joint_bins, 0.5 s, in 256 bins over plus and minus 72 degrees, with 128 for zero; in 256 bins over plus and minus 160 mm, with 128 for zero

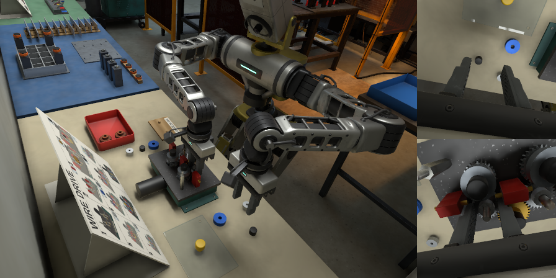R joints 95 -9 -96 69 -83 86 -95, 425 117 896, 1 0 -100, -14 -99 0, 31. L joints 115 59 -107 92 103 -94 23, 461 338 982, 0 0 -100, -14 -99 0, 44. Torso joints 346. Base. Camera 857 584 1517, -56 -55 -62, -75 65 10

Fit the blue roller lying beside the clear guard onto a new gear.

134 128 131 127 133 132 127 109 123 126 127 135 126 135 136 109 129 128 128 128
